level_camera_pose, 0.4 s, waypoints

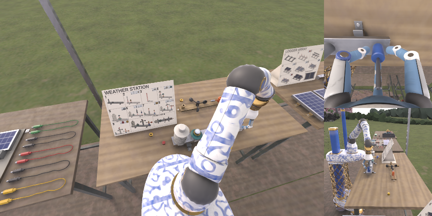R 485 668 438, 1 100 -1, 96 -1 -27, 44, tips 0 -30 147, 26 15 146, -26 15 146. Base. Head -14 50. Camera 757, 0 77 64, 100 0 0
R621667360501600499596499473044t500500500i500500500m500500500 B500500500 E500500

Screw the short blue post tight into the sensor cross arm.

R621667360501600500584499555044 E501500
